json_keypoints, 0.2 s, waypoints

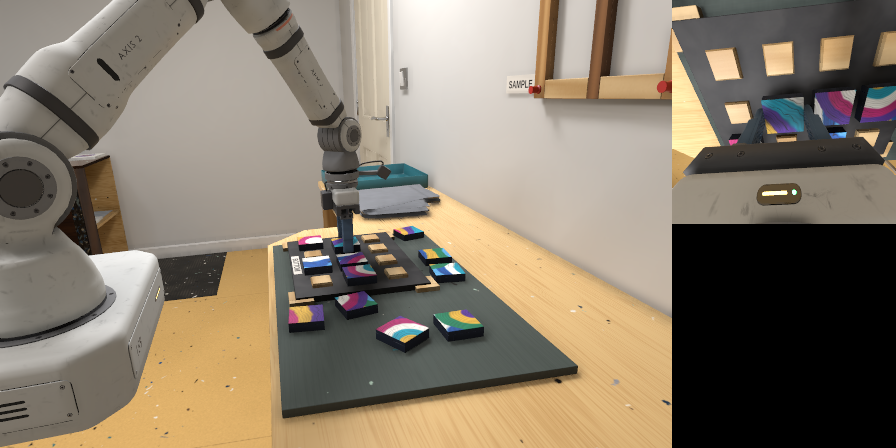R 521 307 851, 0 0 -100, -8 -100 0, 53. Base. Camera 311 -566 1156, 21 94 -28, 97 -23 -6
{"arm": {"points": [520.2, 307.0, 970.6, 523.4, 343.5, 850.5, 517.7, 270.4, 850.6]}, "base": [0.0, 0.0, 0.000]}

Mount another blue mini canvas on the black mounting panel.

{"arm": {"points": [520.2, 307.0, 962.3, 523.2, 339.5, 842.3, 518.1, 274.5, 842.3]}}
